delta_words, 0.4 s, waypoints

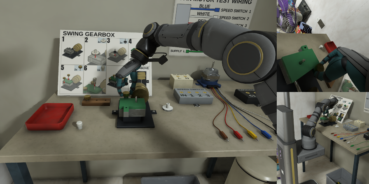R -33 238 499, 0 100 0, -90 0 -43, 12, tips 12 22 104, 13 56 105, 6 38 53. Base. Camera 1179, 2 42 91, 100 -4 0

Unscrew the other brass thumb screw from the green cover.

R right 0 cw 54 open 5t501497500i500502500m500500501 B501501501
